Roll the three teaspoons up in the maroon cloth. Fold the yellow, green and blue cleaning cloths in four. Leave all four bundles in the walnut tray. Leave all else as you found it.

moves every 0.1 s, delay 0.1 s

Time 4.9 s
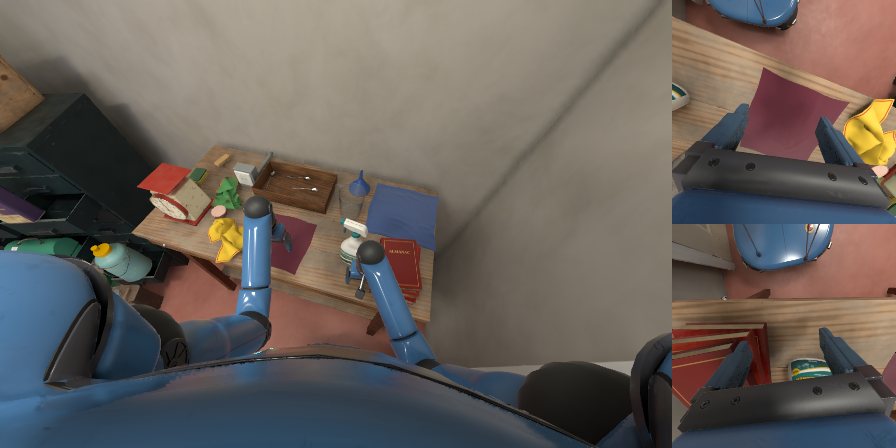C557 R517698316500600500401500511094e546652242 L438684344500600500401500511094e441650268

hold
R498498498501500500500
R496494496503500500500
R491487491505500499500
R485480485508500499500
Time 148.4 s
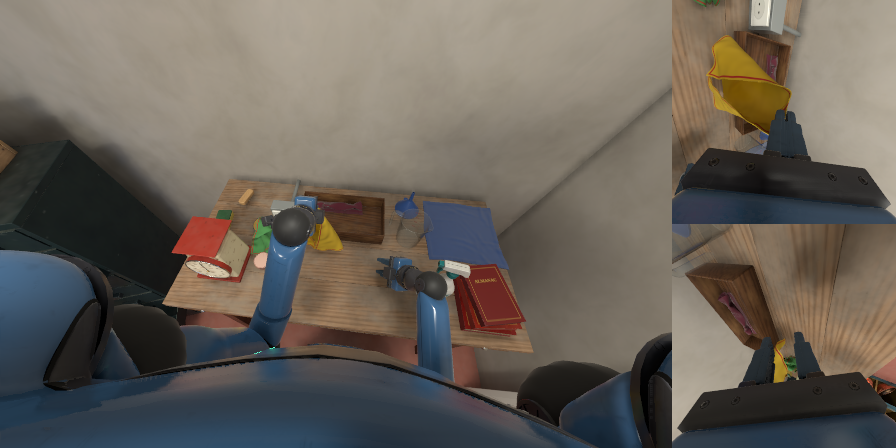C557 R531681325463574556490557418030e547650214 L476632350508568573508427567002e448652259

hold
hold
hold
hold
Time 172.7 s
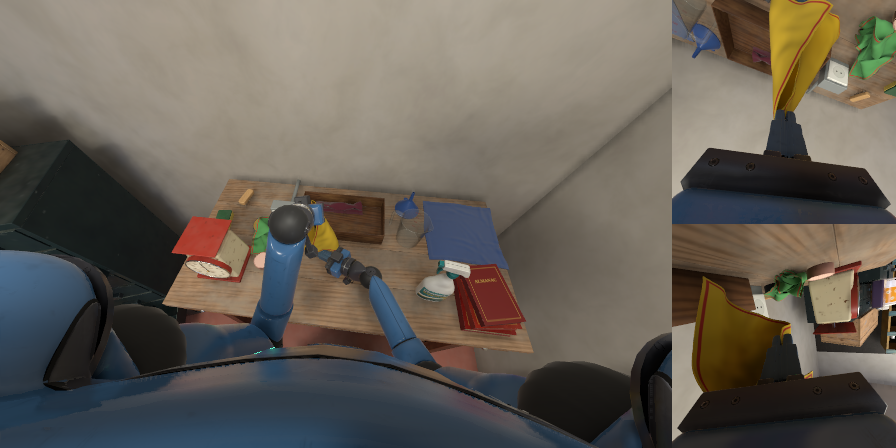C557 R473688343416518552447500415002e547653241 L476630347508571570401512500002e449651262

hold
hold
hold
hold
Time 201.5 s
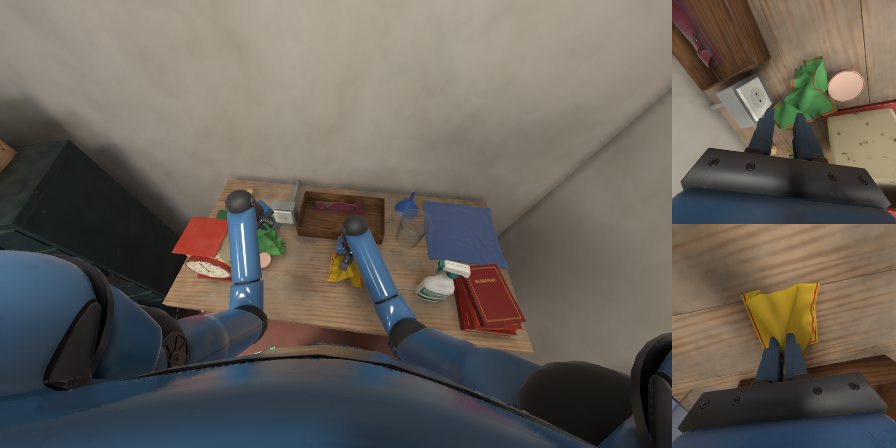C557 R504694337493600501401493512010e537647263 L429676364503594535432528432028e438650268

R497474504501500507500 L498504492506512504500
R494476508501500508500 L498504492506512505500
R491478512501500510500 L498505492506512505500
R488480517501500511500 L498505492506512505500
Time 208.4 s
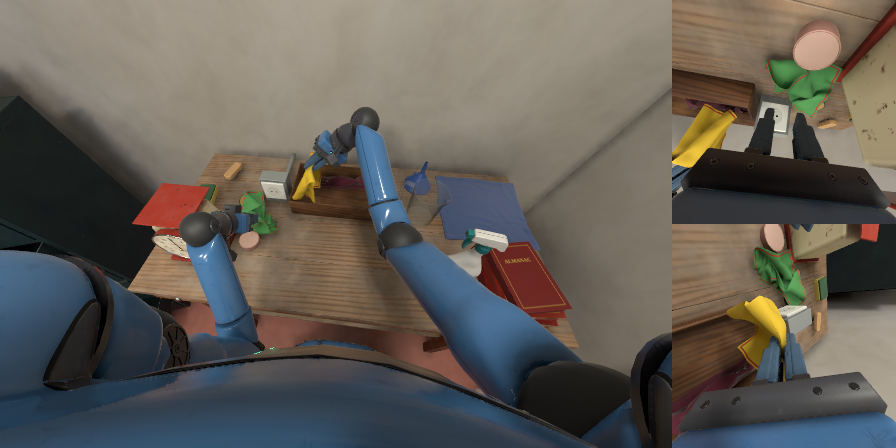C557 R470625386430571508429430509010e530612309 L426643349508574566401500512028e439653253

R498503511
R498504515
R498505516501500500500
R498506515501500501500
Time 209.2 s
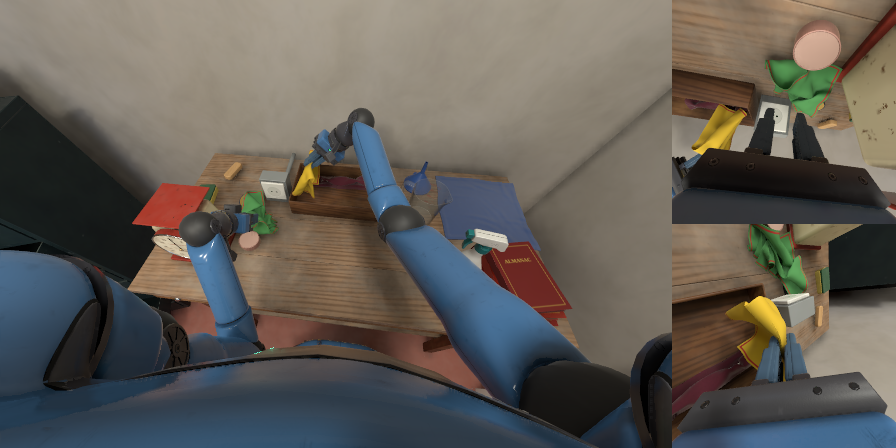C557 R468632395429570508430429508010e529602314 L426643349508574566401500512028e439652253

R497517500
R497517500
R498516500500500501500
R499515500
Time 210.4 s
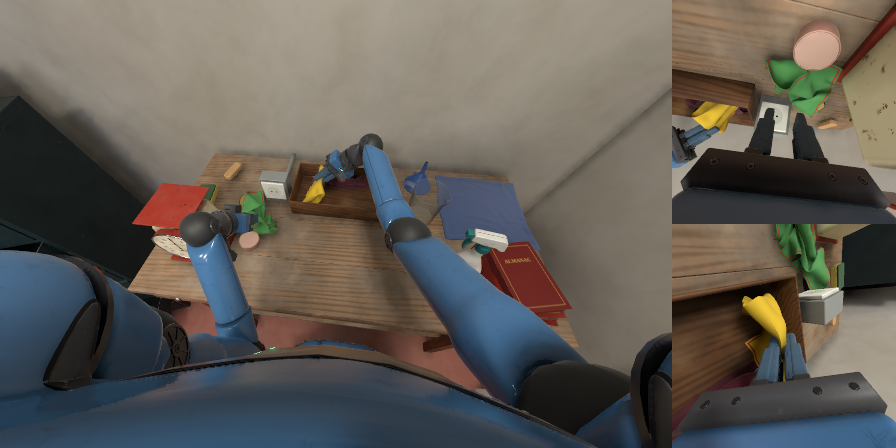C557 R478648394427567509433426507010e535611311 L426643349508574566401500512028e440652253

R511506498500500501500
R507503499
hold
hold
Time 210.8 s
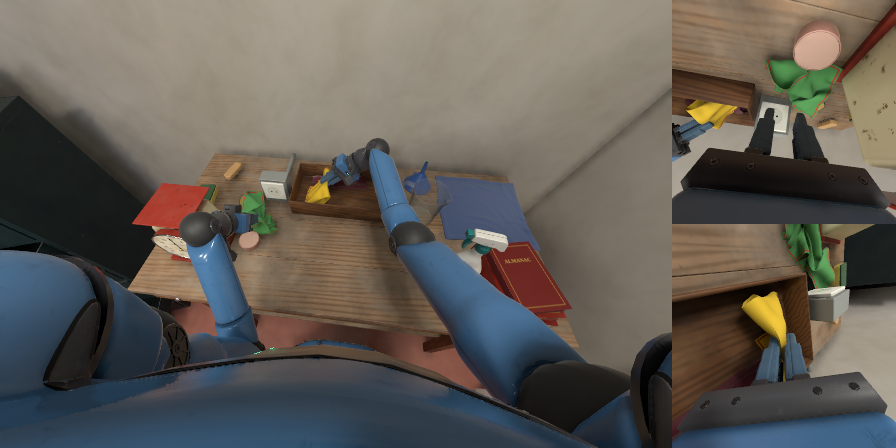C557 R481650394426567509434426507010e537612310 L426643349508574566401500512028e439652253

R500500500
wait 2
R503499499
R505499499
R510499499
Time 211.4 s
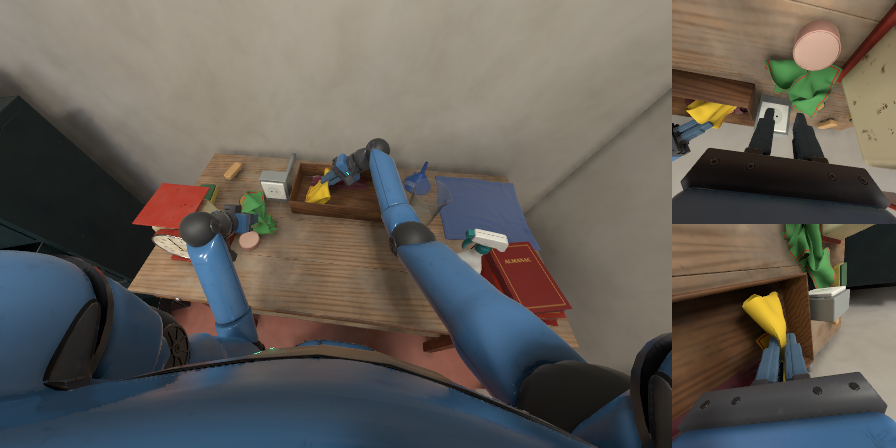C557 R482650394426567509434426507010e538613309 L426643349508574566401500512028e440652253

R514499499
R515499498
R515498498
R515499498499500500500
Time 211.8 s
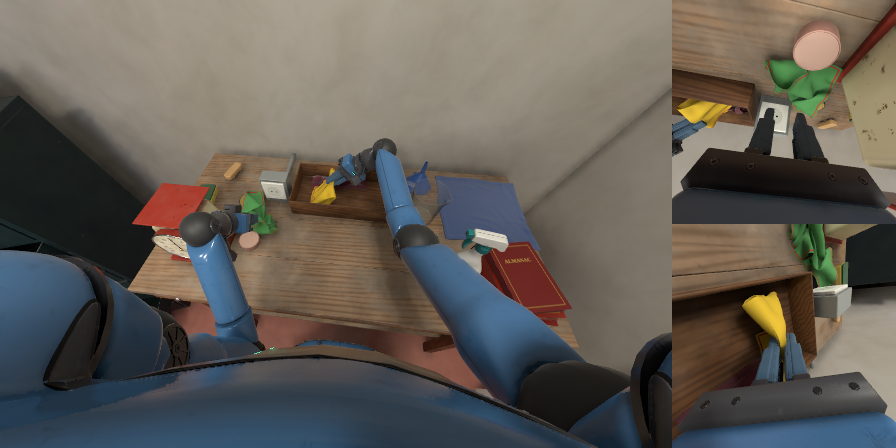C557 R488650393426567509434426507010e541615309 L426643349508574566401500512028e439652253

R515499498
R515499498
R515499498
R515500498
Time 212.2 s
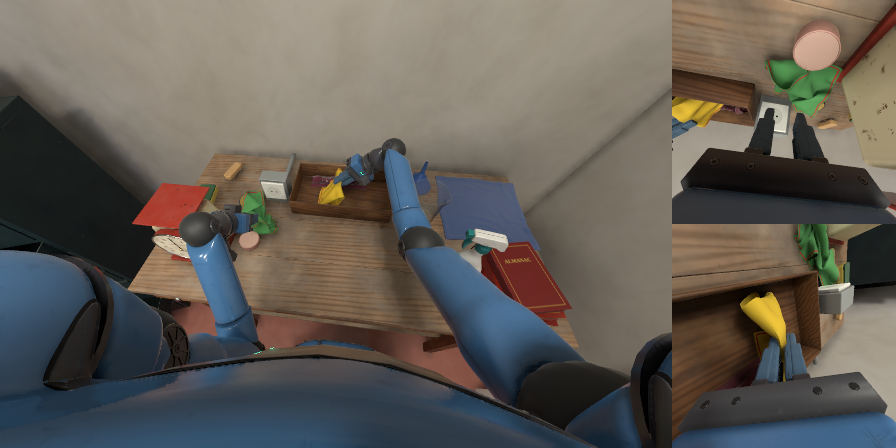C557 R495649392426567508434426508010e544616308 L426643349508574566401500512028e440652253

R515500498
R515500498
R515500498
R515501498
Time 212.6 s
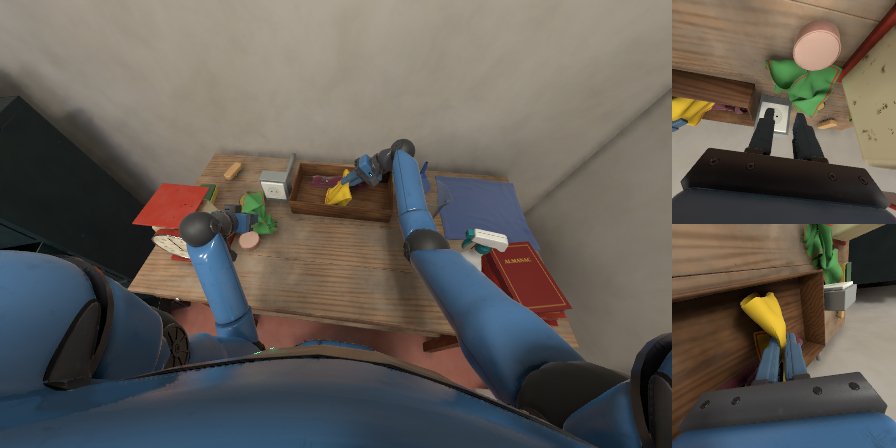C557 R501650392426567508434426508010e546617307 L426643349508574566401500512028e439652253

R515501498
R511500499
R506499499
R503499500
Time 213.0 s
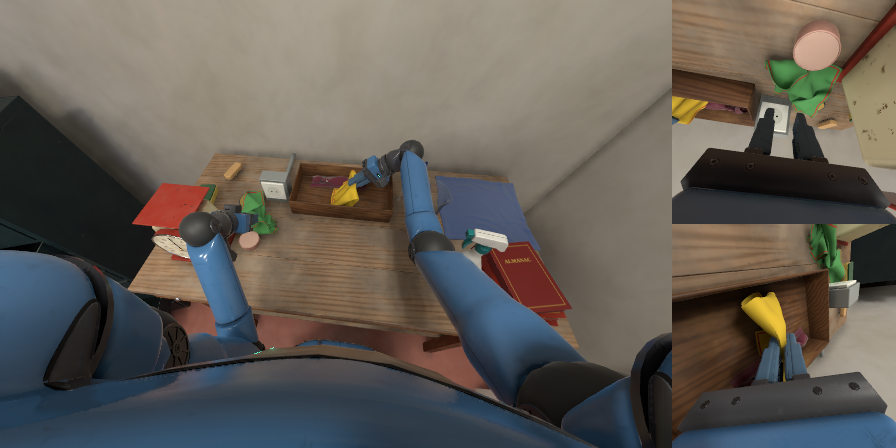C557 R507650391426567508434426508010e549618307 L426643349508574566401500512028e439652253

R501500500
hold
hold
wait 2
R498498500500500498500
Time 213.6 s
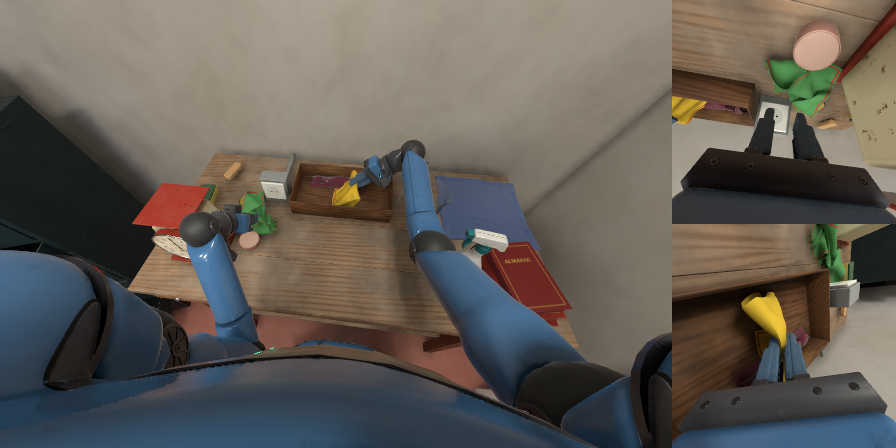C557 R508650391426567508434426508010e550618307 L426643349508574566401500512028e439652253

R497496500500500495500
R494493500499500491500
R492492500499501488500
R490490500499500486500
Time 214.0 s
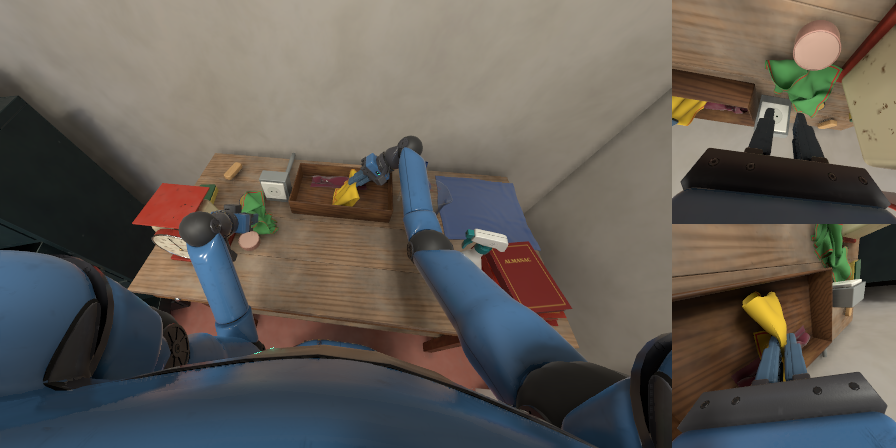C557 R506648391431572508428431508010e547617307 L426643349508574566401500512028e439652253

R491490500498500486500
R491490501498500486500
R491492500499500486500
R490493500499500486500
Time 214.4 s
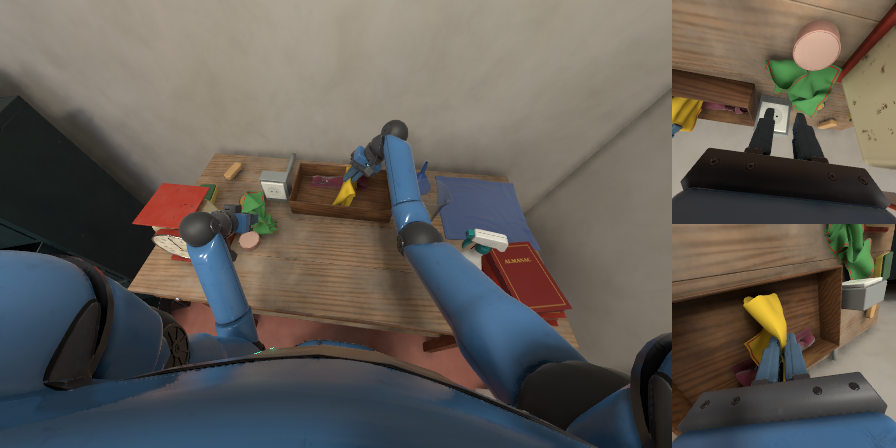C557 R502644391451587506414450510010e539611311 L426643349508574566401500512028e440652253

R490495501498500486500
R490496500498500486500
R490496501499500486500
R490497501499500486500
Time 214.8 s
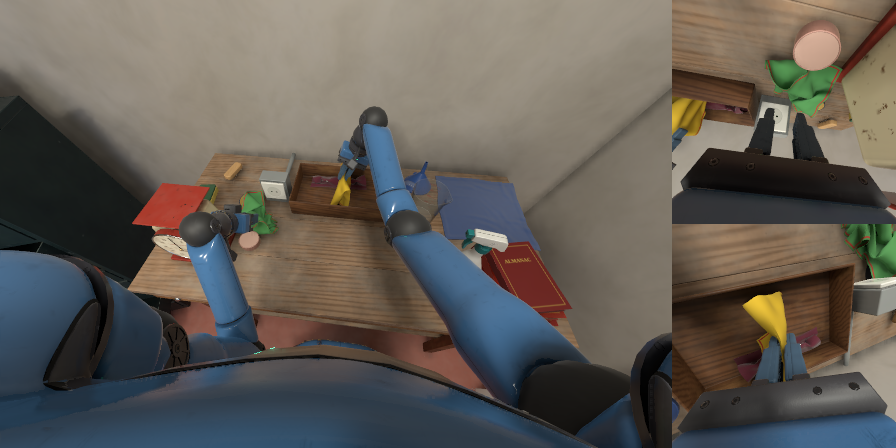C557 R497642392471596504405470511010e530603314 L426643349508574566401500512028e440652253

R490497501498500486500
R490496501498500486500
R491495500499500486500
R493496500499500490500
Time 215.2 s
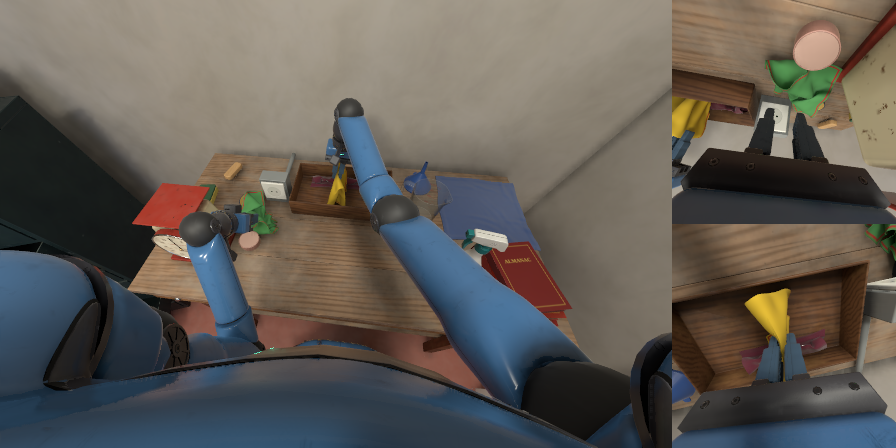C557 R493640392492600501401492511010e521592316 L426643349508574566401500512028e440652253

R496497500500500494500
R499498500
hold
hold
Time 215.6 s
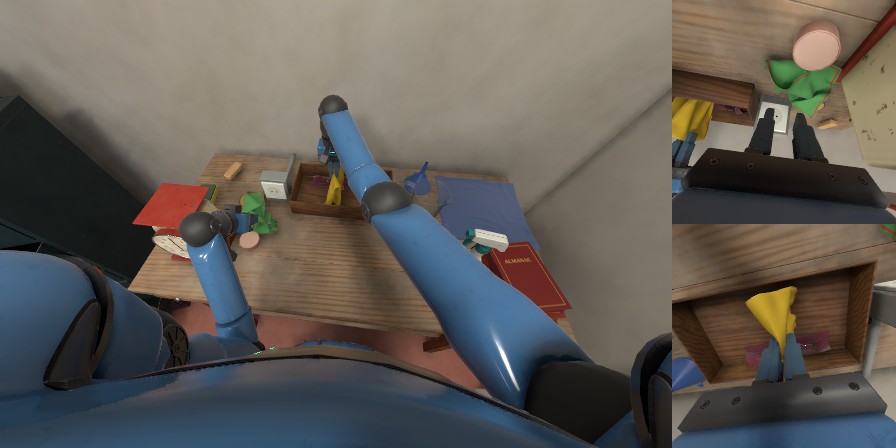C557 R491640392500600501401500511010e519588317 L426643349508574566401500512028e440653253

hold
hold
hold
hold
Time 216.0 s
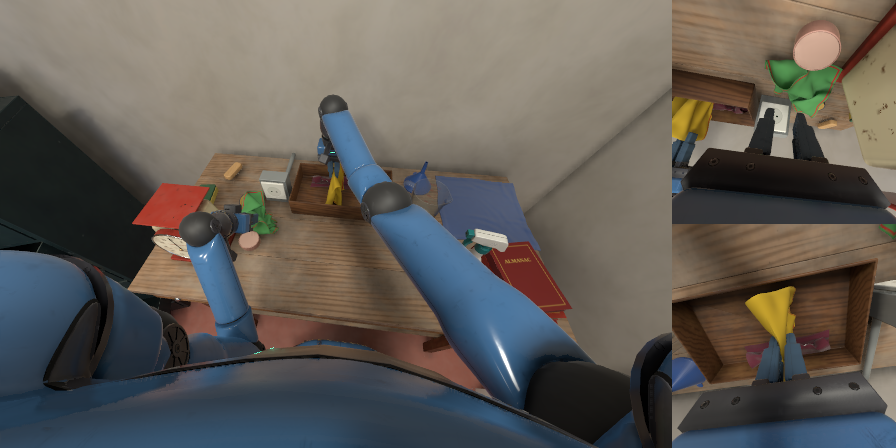C557 R491640392500600501401500511010e519588317 L426643349508574566401500512028e440652253

hold
hold
hold
R500500500500498500500
R500500500499494500500
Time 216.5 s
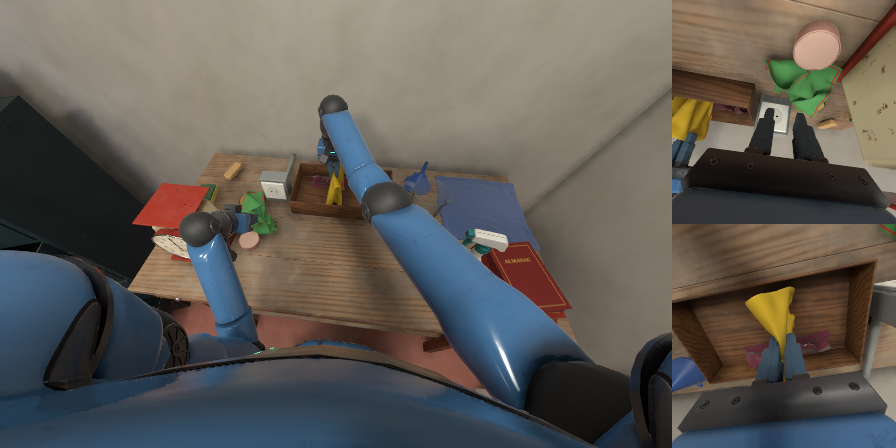C557 R491640392500600501401500511010e518588317 L426643349508574566401500512028e439652253

R500499500499489500500
R500499500500485500500
R500500499500483500500
R500500499500482500500
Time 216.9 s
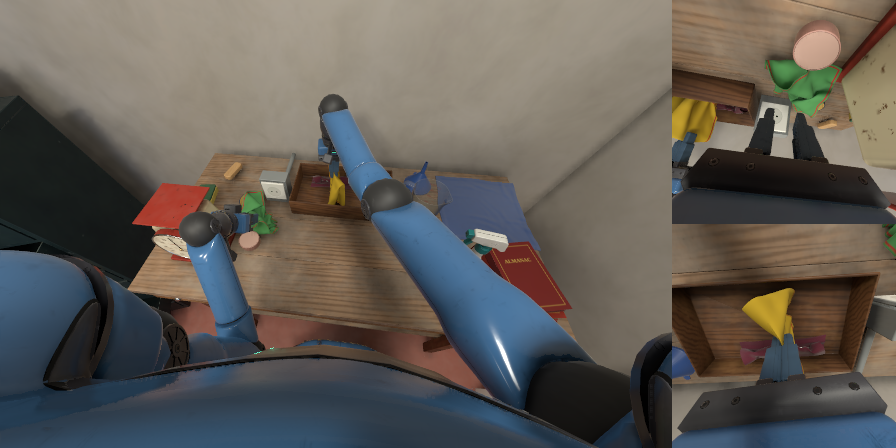C557 R491639392500600500400500496004e519586317 L426643349508574566401500512028e440652253

R500500500500482500500
R500500500500483500500
R500499500500483500500
R500500500500482500500
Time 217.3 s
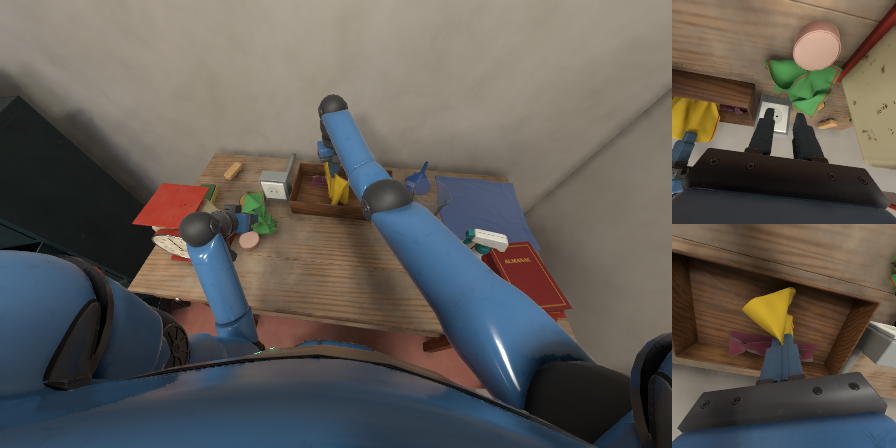C557 R491640392500600500406500465004e518586317 L426643349508574566401500512028e440652253

R500500500500482500500
R500500499500483500500
R500499499500483500500
R500499500500483500500
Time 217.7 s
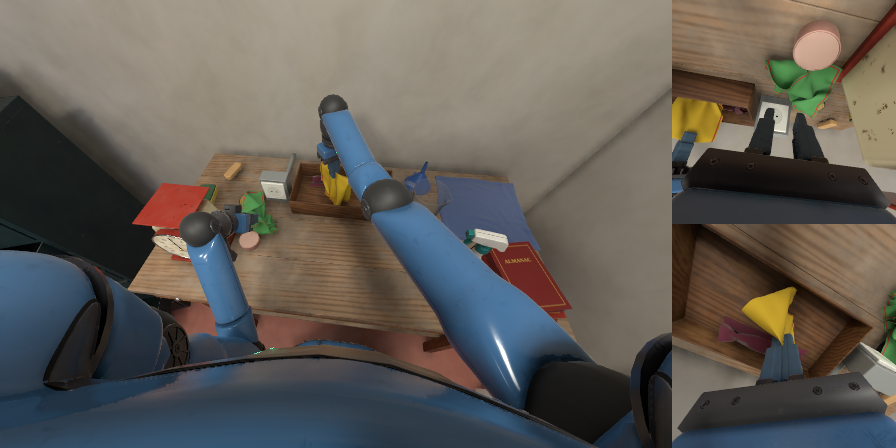C557 R491640392500600500417500444004e519587317 L426643349508574566401500512028e440652253

R500499500500482500500
R500500500500482500500
R500500500500483500500
R500499500500483500500
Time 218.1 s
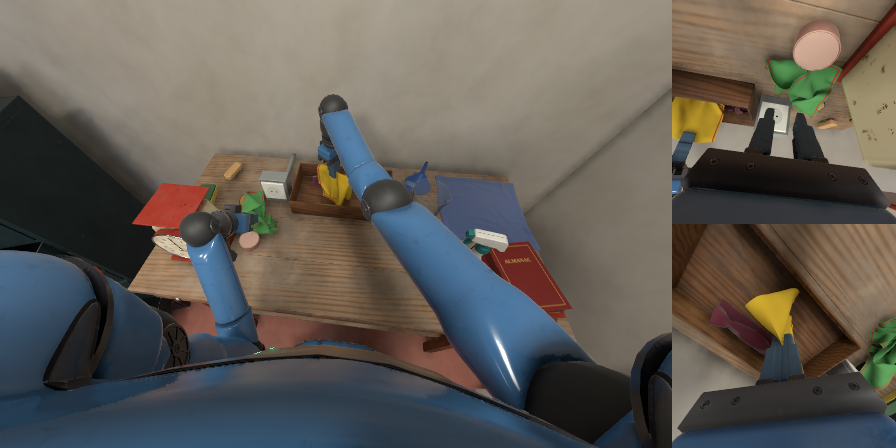C557 R491640392500600500438500421004e518586317 L426643349508574566401500512028e440652253

R500500500500483500500
R500500499500483500500
R500499499500482500500
R500499500500482500500
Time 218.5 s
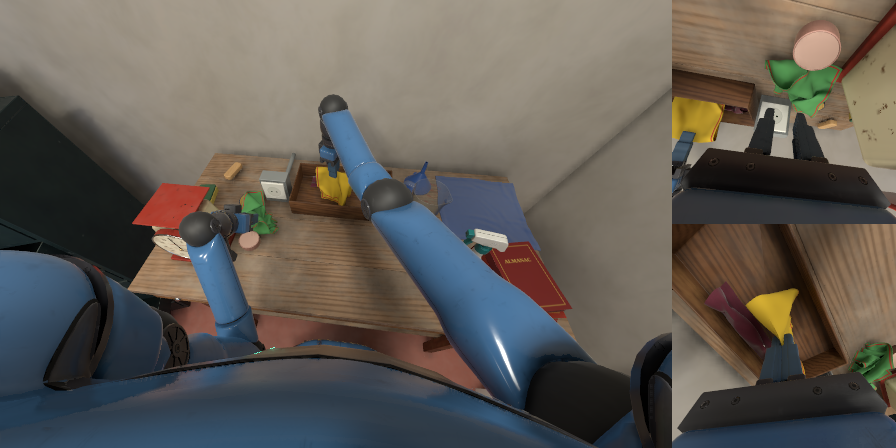C557 R491640392500600500462500408004e519586317 L426643349508574566401500512028e440652253

R500500500500483500500
R500500500500484500500
R500500500500490500500
hold
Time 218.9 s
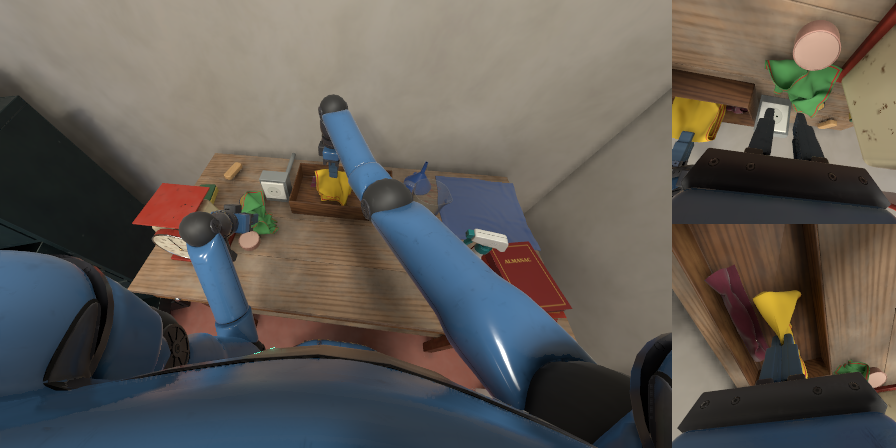C557 R491640392500600500486500401004e518586317 L426643349508574566401500512028e440652253

hold
hold
R500499499500492500500
R500499499500485500500
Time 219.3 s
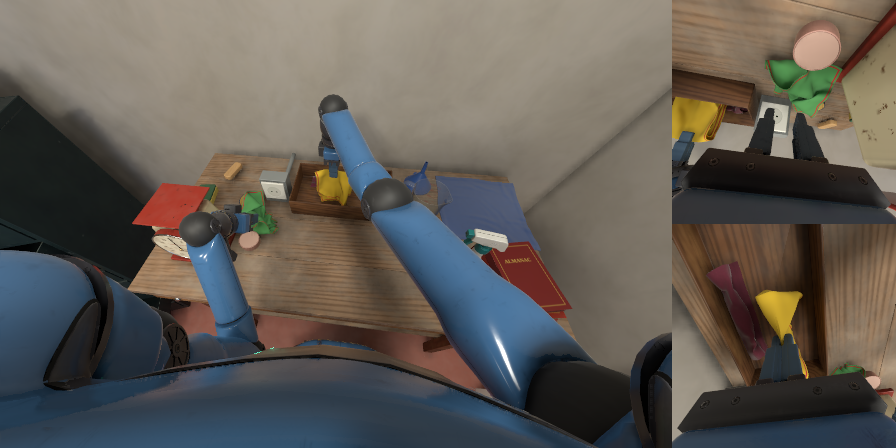C557 R491640392500600500488500401004e518586317 L426643349508574566401500512028e440652253

R500500500500483500500
R500500500500482500500
R500499500500482500500
R500499500500483500500
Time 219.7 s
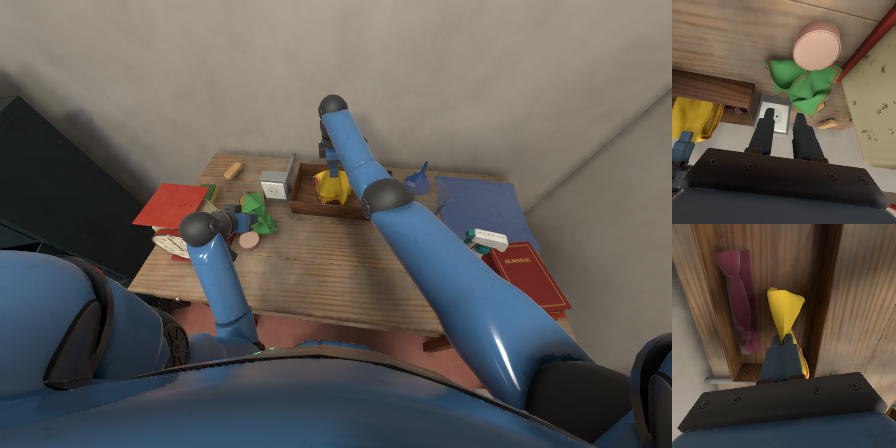C557 R491640392500600500516500401004e518586317 L426643349508574566401500512028e440652253

R500500500500483500500
R500500500500482500500
R500499500500482500500
R500499500501483500500
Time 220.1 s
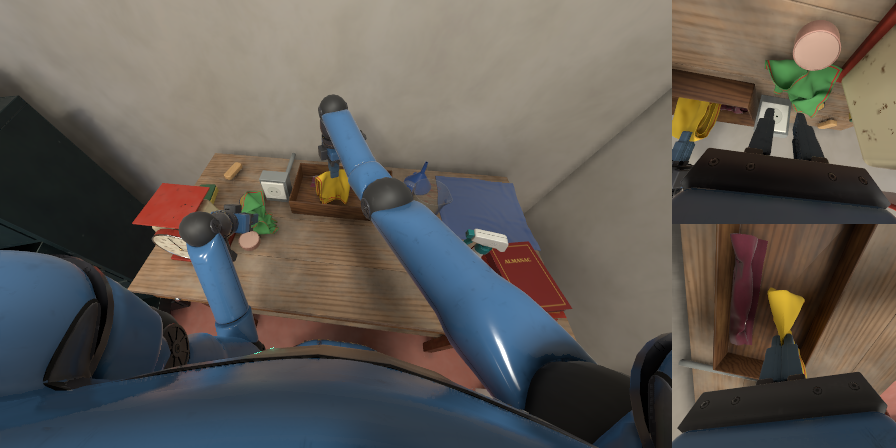C557 R491640392500600500542500409004e518585318 L426643349508574566401500512028e440652253

R500499499501483500500
R500500499500483500500
R500500500500483500500
R500499500500482500500
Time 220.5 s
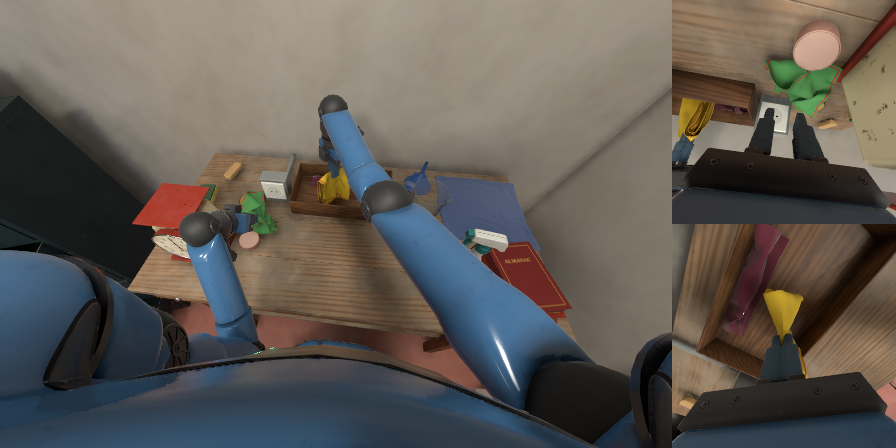C557 R491640392500600500565500424004e518587317 L426643349508574566401500512028e439652253

R500500500500482500500
R500500500500483500500
R500499500500483500500
R500499499500483500500
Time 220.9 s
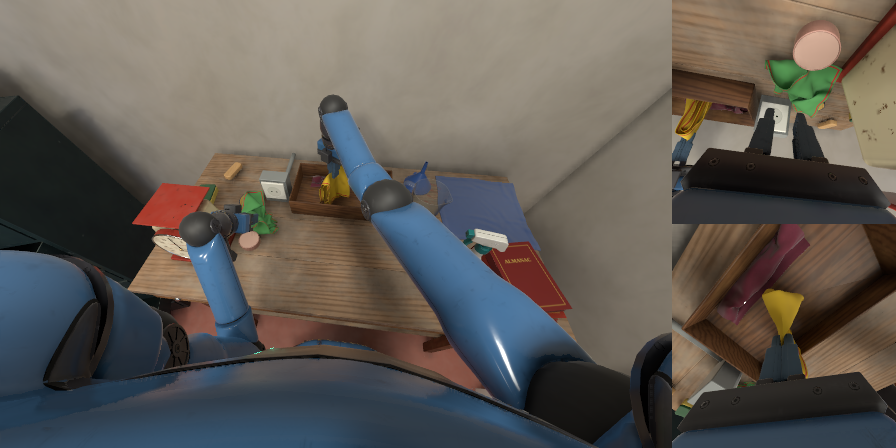C557 R491640392500600500583500444004e518586317 L426643349508574566401500512028e440652253

R500500499500483500500
R500500500500482500500
R500499500500482500500
R500499500500484500500
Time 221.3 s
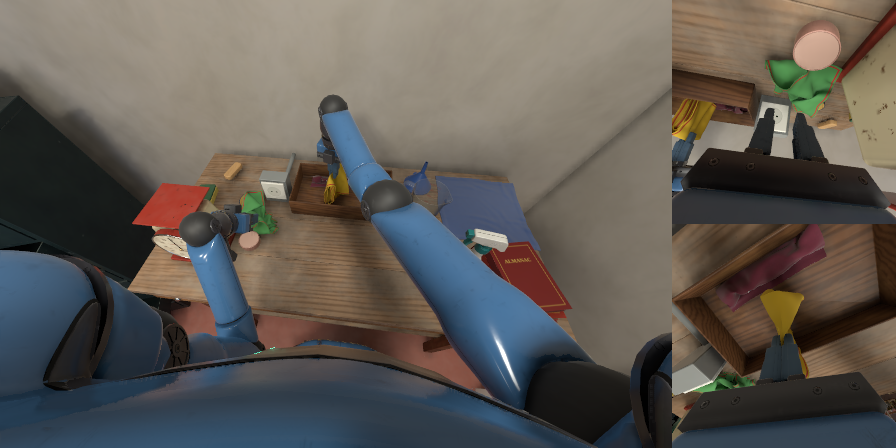C557 R491640392500600500594500466004e518587317 L426643349508574566401500512028e440652253

R500500500500488500500
R500500500500492500500
hold
hold
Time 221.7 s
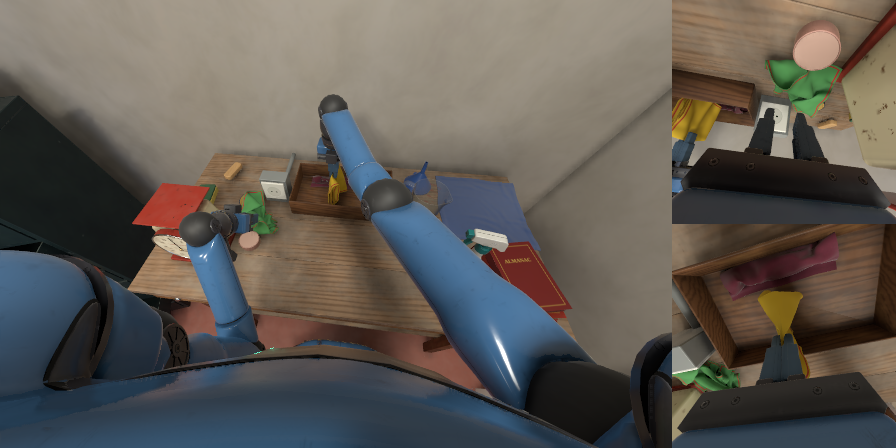C557 R491640392500600500599500485004e518586317 L426643349508574566401500512028e440652253

hold
hold
hold
hold
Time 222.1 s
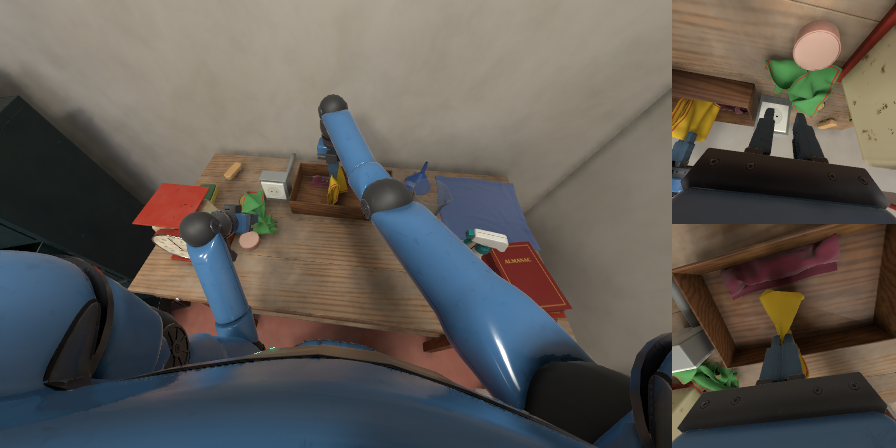C557 R491640392500600500599500485004e518586317 L426643349508574566401500512028e440652253

hold
hold
hold
hold
hold
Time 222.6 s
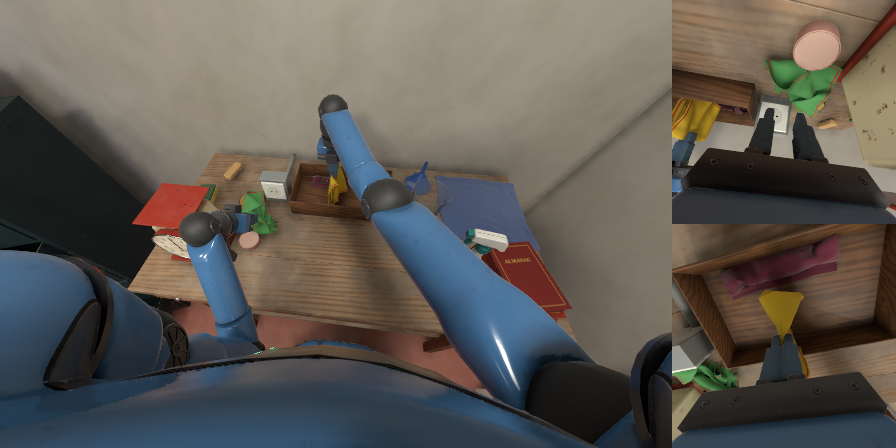C557 R491640392500600500599500485004e518586317 L426643349508574566401500512028e440652253

hold
hold
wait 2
R501501501
R501502502
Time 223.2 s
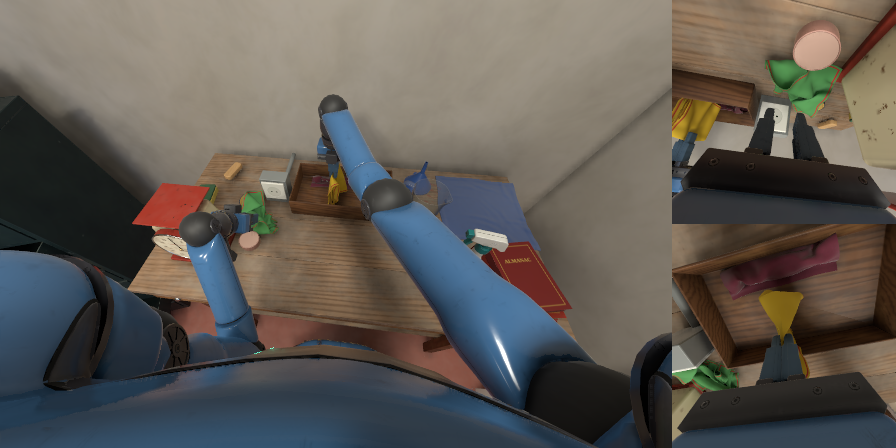C557 R491640392500600500599500485004e518586317 L426643349508574566401500512028e440652253

R502504504
R503506506500499501500
R506507504500499502500
R509506501501500503500
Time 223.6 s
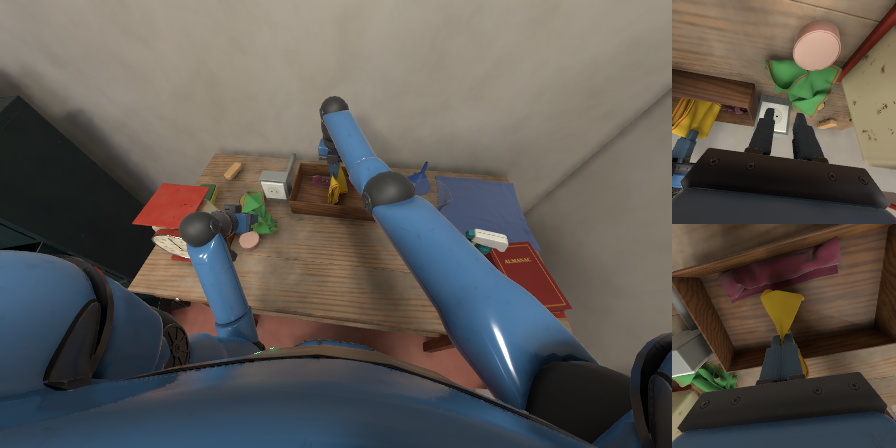C557 R492642394499600500599501486004e520582319 L426643349508574566401500512028e440653253

R511506498501500503500
R511505497500500503500
R511505497500500504500
R512504497501500504500
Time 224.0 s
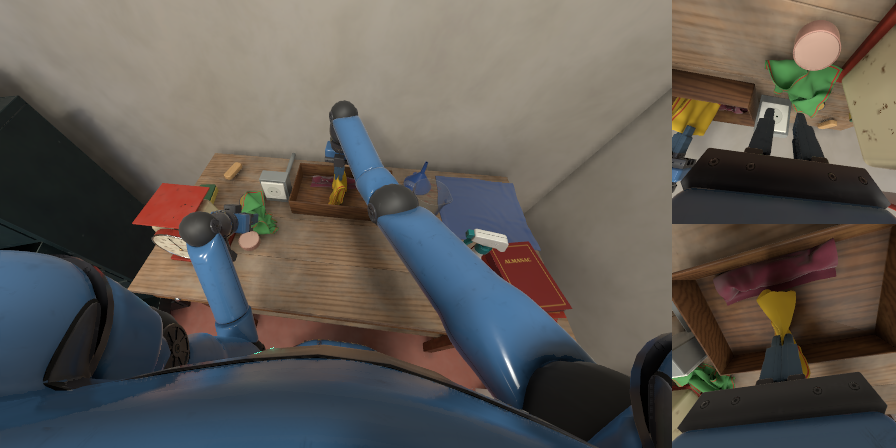C557 R497645394494600501599506486004e524593317 L426643349508574566401500512028e439652253

R512504497501500504500
R512504497500500505500
R511504497500500505500
R511503497500500504500
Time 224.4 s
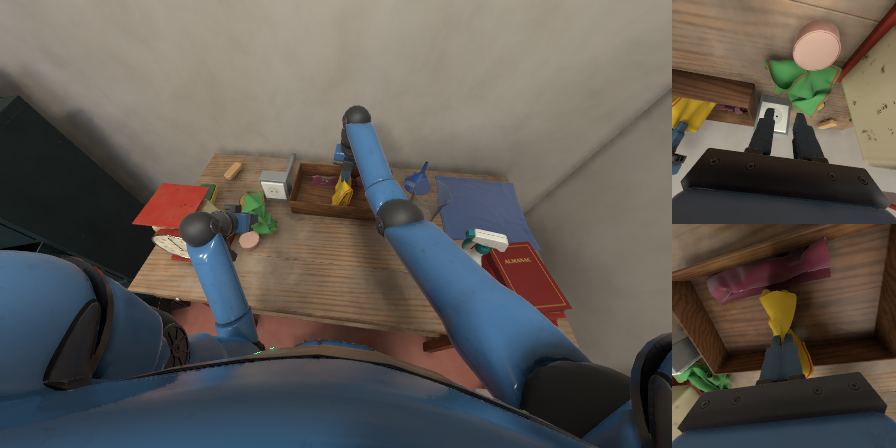C557 R501647393488599502598512486004e528600315 L426643349508574566401500512028e440652253

R508502498500500503500
R504501499500500502500
R502501499
hold
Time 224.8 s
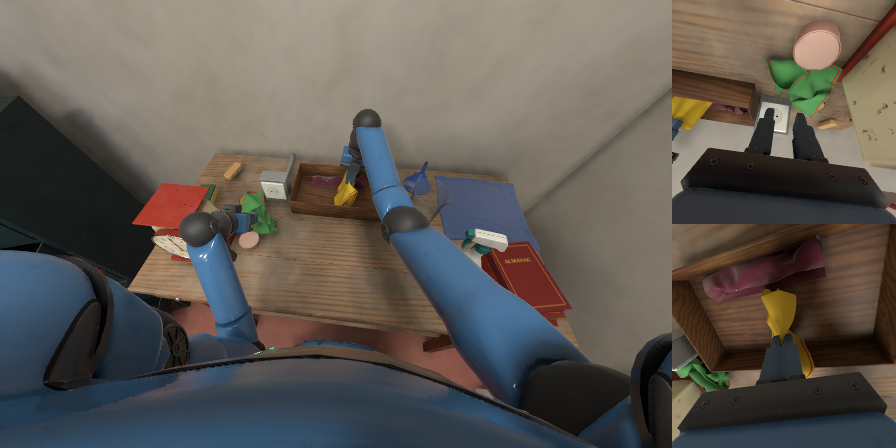C557 R505648392483599502597517486004e531604314 L426643349508574566401500512028e439652253

hold
R500499500
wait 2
R501500500
R503501499501500501500
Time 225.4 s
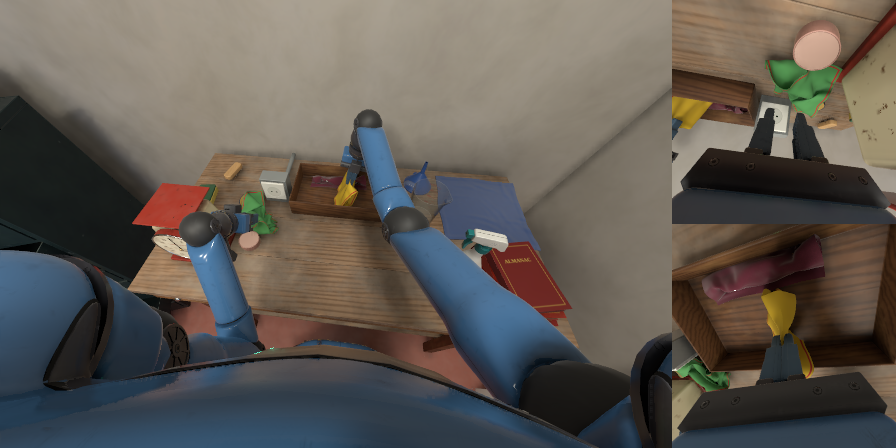C557 R505648392483599502597517486004e532604314 L426643349508574566401500512028e439652253

R504502499
R505503499500500501500
R505503499500500502500
R504502499500500502500
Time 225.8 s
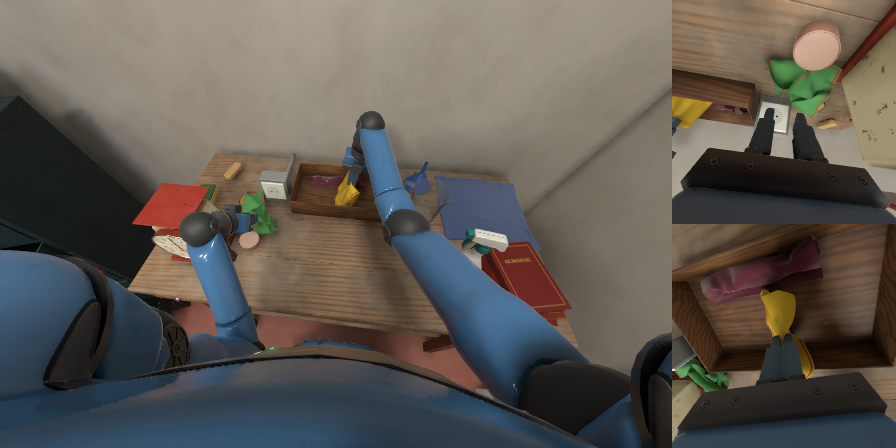C557 R507649392481598502597519486004e533606313 L426643349508574566401500512028e439652253

R504502499
R505502499500500501500
R505502499500500502500
R505503499
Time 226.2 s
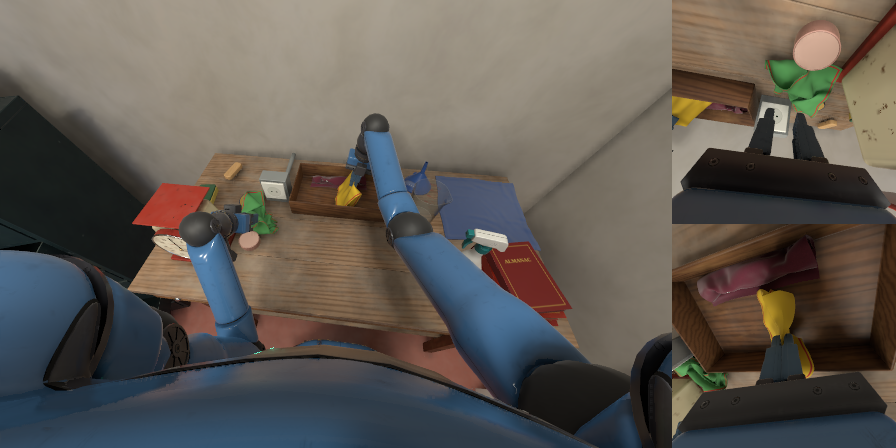C557 R509650391479598503597521485004e535608312 L426643349508574566401500512028e440652253

R504503499500500501500
R504502499500500502500
R504502499
R504502499501500501500
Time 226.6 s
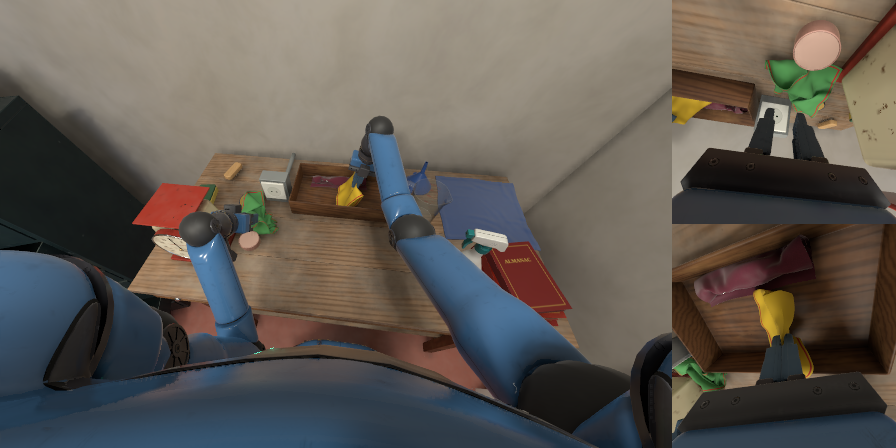C557 R511651391477597502596523485004e537609312 L426643349508574566401500512028e440652253

R505502499501500501500
R505503499500500501500
R504503499500500501500
R504503499500500501500
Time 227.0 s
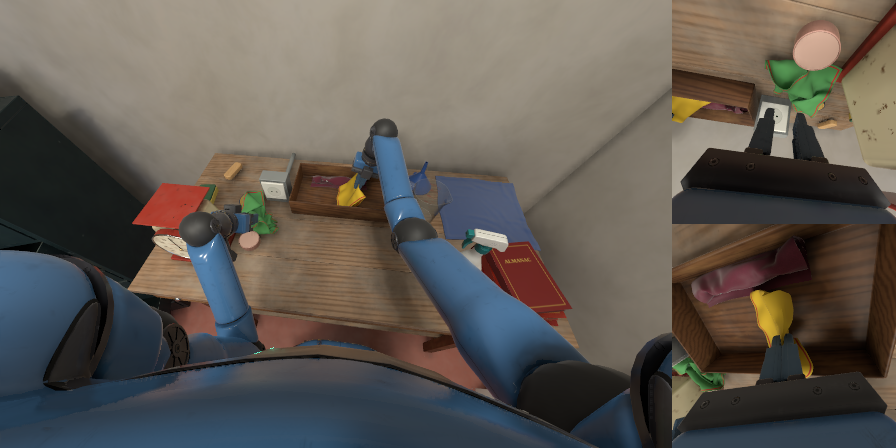C557 R513653391475597503596525486004e538611311 L426643349508574566401500512028e439652253

R504502499500500502500
R504502499
R505503499
R505503499500500501500
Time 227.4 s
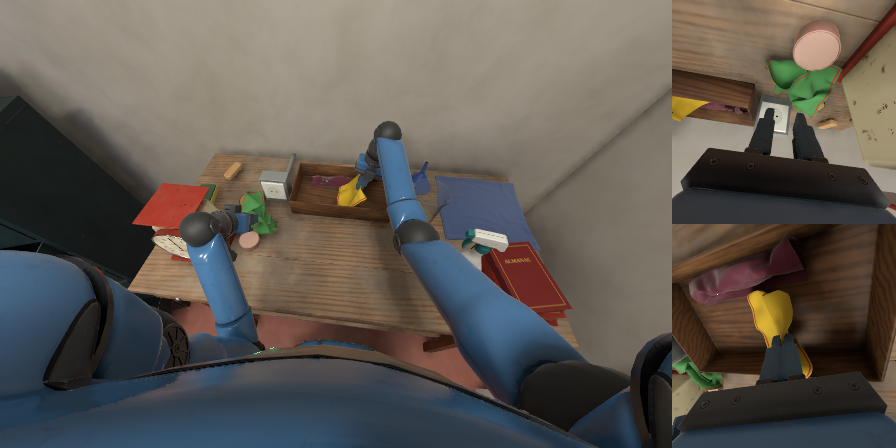C557 R515654390473596503595527486004e540612310 L426643349508574566401500512028e439652253

R504503499
R504503499
R504503499
R504503499500500501500
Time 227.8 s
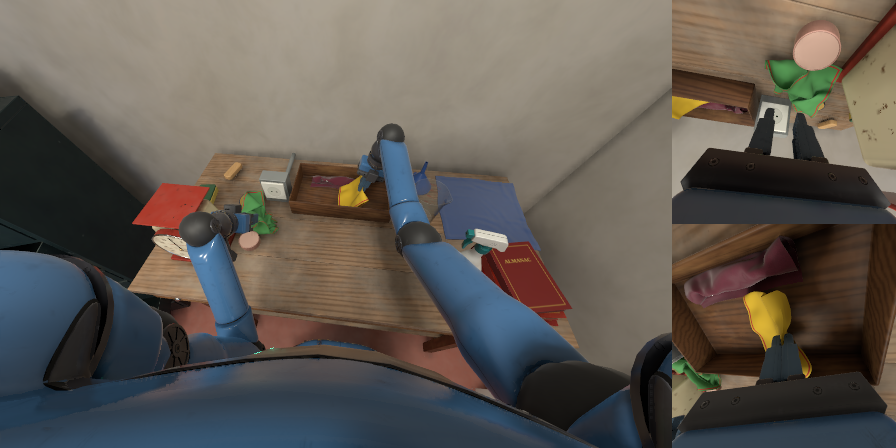C557 R517655390473596503595528486004e541613310 L426643349508574566401500512028e439652253

R503504499
R504504500
R504503500
R504503499
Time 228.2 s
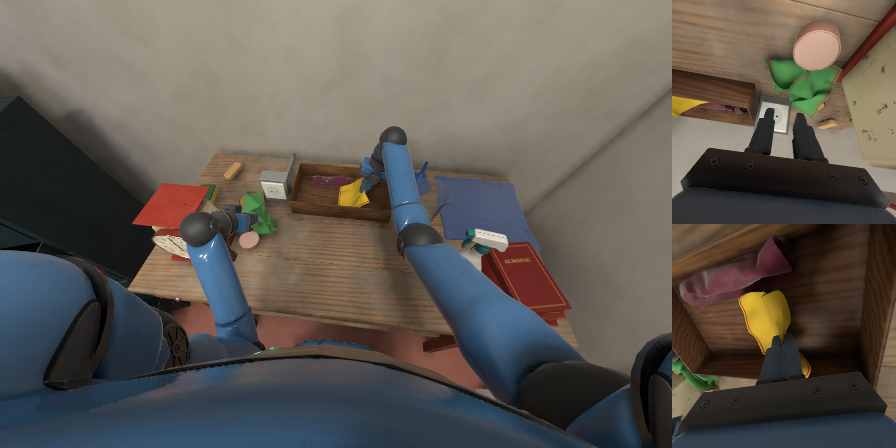C557 R519657390472596503595528486004e542614309 L426643349508574566401500512028e439652253

R504503499501500501500
R504503499
R504504499
R504504499
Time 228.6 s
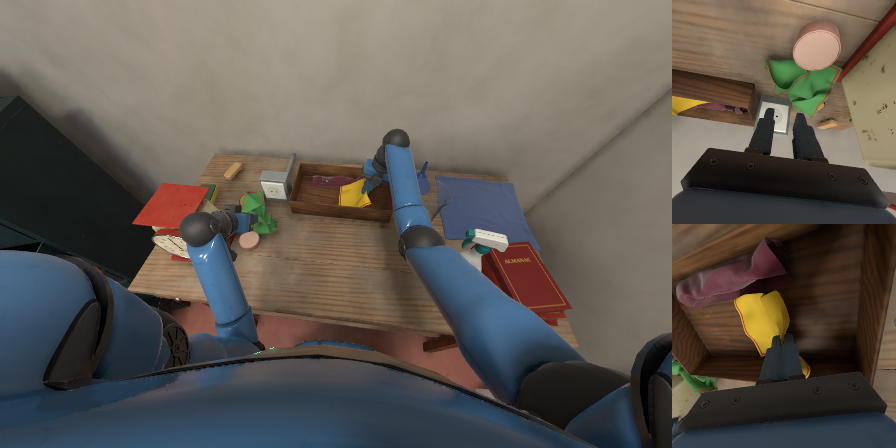C557 R520659390471596504595529486004e543615308 L426643349508574566401500512028e439652253

R504503499
R504503499
R504503499
R504503500500500501500
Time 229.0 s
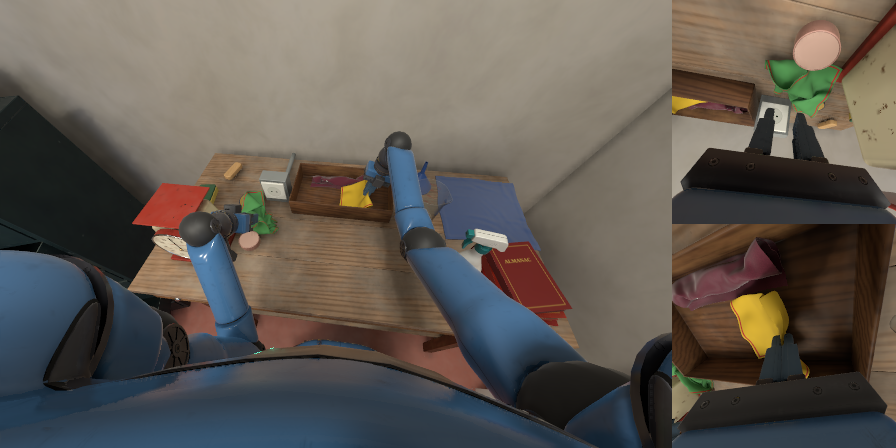C557 R522661389471596504595529486004e544616308 L426643349508574566401500512028e440652253

R504503500
R504504499
R504504499
R504503499
